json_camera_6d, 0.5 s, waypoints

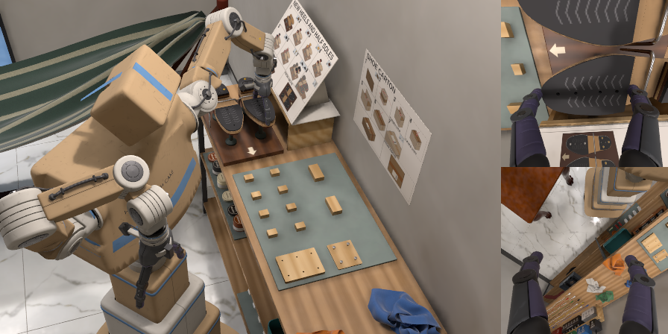R -196 241 1325, -2 70 71, 51 -61 61, 126, tips 0 -74 146, 0 74 147. L 41 -215 2247, -2 67 74, -31 -71 64, 126, tips 0 75 145, 0 -74 146. Base. Camera 1619, 1 -70 -72
{"right": {"position": [-0.196, 0.241, 1.325], "rotation": [-0.861, -0.373, 0.345, 0.508, -0.610, 0.608], "gripper": 0.126, "thumb": [0.000, -0.074, 0.146], "index": [0.000, 0.074, 0.147]}, "left": {"position": [0.041, -0.215, 2.247], "rotation": [-0.951, 0.216, -0.220, -0.308, -0.708, 0.636], "gripper": 0.126, "thumb": [0.000, 0.075, 0.145], "index": [0.000, -0.074, 0.146]}, "base": [0.000, 0.000, 0.000]}

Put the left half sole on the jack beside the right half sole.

{"right": {"position": [-0.196, 0.241, 1.325], "rotation": [-0.861, -0.373, 0.345, 0.508, -0.610, 0.608], "gripper": 0.126, "thumb": [0.000, -0.074, 0.146], "index": [0.000, 0.074, 0.147]}, "left": {"position": [0.040, -0.209, 2.254], "rotation": [-0.951, 0.217, -0.220, -0.308, -0.709, 0.635], "gripper": 0.118, "thumb": [0.000, 0.068, 0.148], "index": [0.000, -0.063, 0.149]}, "base": [0.000, 0.000, 0.000]}
